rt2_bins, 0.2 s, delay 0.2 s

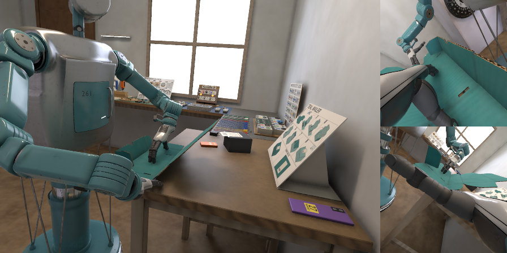R 498 -261 776, 1 17 -98, 5 98 17, 96, tips 122 1 32, 27 144 97, 4 154 102. L 406 76 797, 4 -1 -100, -2 100 -1, 96, tips 15 37 106, 22 -130 107, 4 -130 108. Base. Camera 743 -734 1152, -25 94 -23, 96 28 8

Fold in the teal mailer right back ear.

0 114 131 139 128 128 129 0 128 128 128 128 129 127 128 128 128 128 128 128 128 128 128 0 128 128 128 128 128 128 128 128 129 128 128 128
